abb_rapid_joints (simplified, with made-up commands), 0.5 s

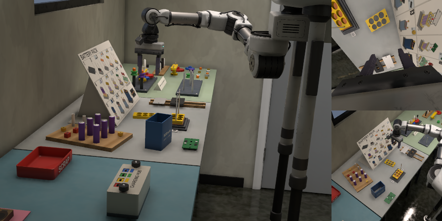R joints 76 106 -84 101 -74 92 -57, 696 -198 171, 1 0 -100, 99 -11 1, 62. Torso joints 589. Base. Camera 381 1662 548, 12 -95 -28, -99 -14 4
MoveAbsJ [76.2,105.6,-84.2,101.3,-73.6,91.9,-57.3], v10, fine, tool0;
g_MoveTo 62.3;
Set_torso [588.7];
Set_base [0.0,0.0,0.0];

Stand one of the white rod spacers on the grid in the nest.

MoveAbsJ [70.1,107.1,-83.3,107.6,-71.9,90.5,-47.8], v200, fine, tool0;
g_MoveTo 26.3;
Set_base [0.2,-0.1,0.0];
